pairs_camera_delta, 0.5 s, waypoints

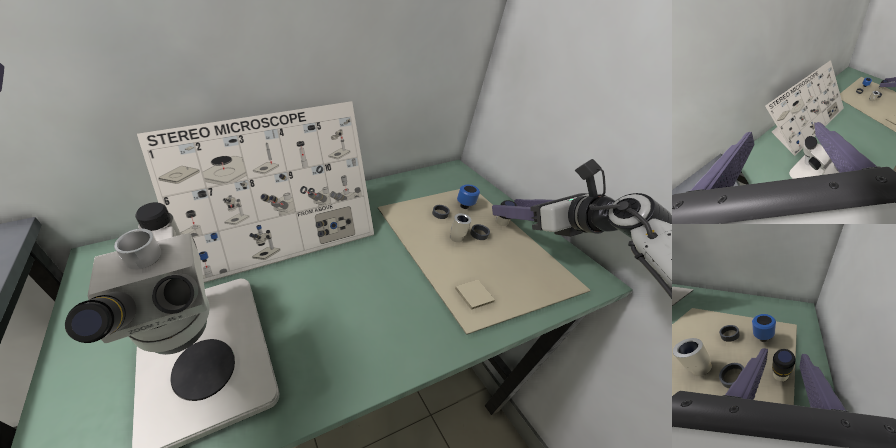R 408 -39 760, -29 -11 95, 94 -23 26, 55. L -345 -133 275, 19 0 98, 97 16 -19, 103. Base. Camera 1246, 0 -75 -66

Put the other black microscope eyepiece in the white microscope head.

R: position x=+0 y=+1 z=+2 rotation rx=+0.0 ry=-0.2 rz=-0.4 grip=-40 | L: position x=+0 y=+1 z=-1 rotation rx=+0.0 ry=+0.4 rz=+0.3 | base forward=+0 left=+0 turn_left=+0.0
